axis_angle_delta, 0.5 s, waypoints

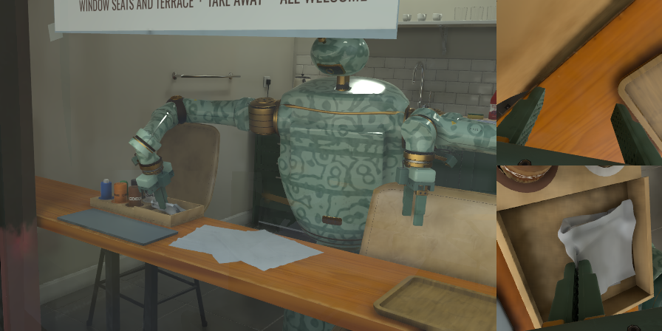R 321 -486 46, -36 7 -93, -91 17 37, 2. L 398 246 136, 0 -1 -100, 91 41 -1, 70. Base. Camera 1668 348 474, -91 -38 -19, -39 92 4

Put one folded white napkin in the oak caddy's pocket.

right position: 1.5 -0.3 -1.3; rotation: -0.40 0.89 0.20 0.5; gripper: 0.1
left position: 0.0 0.0 0.0
base: 0.0 0.0 0.0
